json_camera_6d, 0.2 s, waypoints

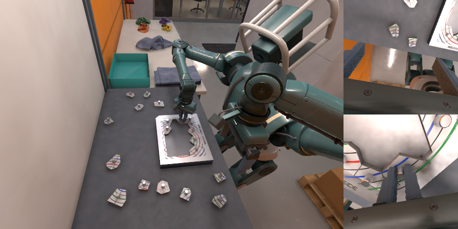R 60 24 930, -6 74 67, -87 -37 33, 13. L 161 95 458, -6 73 68, -13 -68 72, 110. Base. Camera 693, 6 -74 -68
{"right": {"position": [0.060, 0.024, 0.930], "rotation": [-0.491, 0.561, -0.667, -0.869, -0.368, 0.330], "gripper": 0.013}, "left": {"position": [0.161, 0.095, 0.458], "rotation": [-0.990, 0.043, -0.137, -0.129, -0.677, 0.724], "gripper": 0.110}, "base": [0.000, 0.000, 0.000]}

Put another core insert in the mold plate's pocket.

{"right": {"position": [0.060, 0.025, 0.931], "rotation": [-0.491, 0.559, -0.668, -0.869, -0.368, 0.330], "gripper": 0.025}, "left": {"position": [0.160, 0.094, 0.458], "rotation": [-0.990, 0.043, -0.137, -0.129, -0.677, 0.724], "gripper": 0.110}, "base": [0.000, 0.000, 0.000]}
